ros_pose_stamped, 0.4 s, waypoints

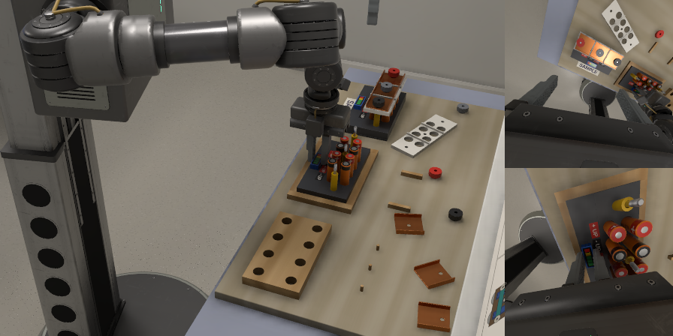R 459 15 57, 0 0 -100, 97 -22 1, 17. L 544 271 278, 0 0 -100, 0 -100 0, 110. Base. Camera 526 -1225 949, -13 79 -60, 99 16 -1
right_pose: {position: {x: 0.4590, y: 0.0147, z: 0.0566}, orientation: {x: 0.782, y: 0.623, z: 0.001, w: 0.002}}
right_gripper: {position: 0.0168}
left_pose: {position: {x: 0.5439, y: 0.2708, z: 0.2778}, orientation: {x: 1.000, y: 0.000, z: 0.001, w: 0.000}}
left_gripper: {position: 0.1100}
base: {forward: 0.0000, left: 0.0000, turn_left: 0.000}

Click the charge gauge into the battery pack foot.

right_pose: {position: {x: 0.4584, y: 0.0137, z: 0.0514}, orientation: {x: 0.782, y: 0.624, z: -0.001, w: 0.001}}
right_gripper: {position: 0.0069}
left_pose: {position: {x: 0.5466, y: 0.2708, z: 0.2767}, orientation: {x: 1.000, y: 0.000, z: 0.000, w: 0.000}}
base: {forward: 0.0002, left: 0.0000, turn_left: 0.000}
